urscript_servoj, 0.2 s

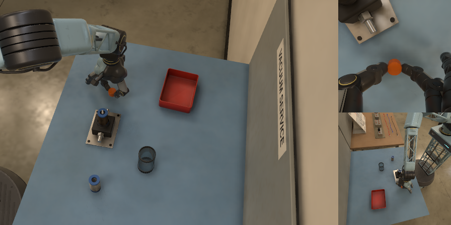R joints 9 66 43 97 -61 45 -69, 705 243 868, -1 0 -100, -69 73 0, 24, tips 0 -25 175, 30 98 176, 0 22 178, -30 98 176. Torso joints 642. Camera 675 -632 2078, 16 52 -84, 98 -15 10
servoj([0.1602, 1.1443, 0.7440, 1.6846, -1.0654, 0.7809, -1.2109])
rq_move(215)
set_thumb([0.000, -0.025, 0.175])
set_index([0.030, 0.098, 0.176])
set_middle([0.000, 0.022, 0.178])
set_ring([-0.030, 0.098, 0.176])
set_torso([0.642])

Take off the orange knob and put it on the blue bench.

servoj([0.1456, 1.1659, 0.7191, 1.6779, -1.0882, 0.7503, -1.1966])
rq_move(240)
set_thumb([0.000, -0.018, 0.173])
set_middle([0.000, 0.009, 0.173])
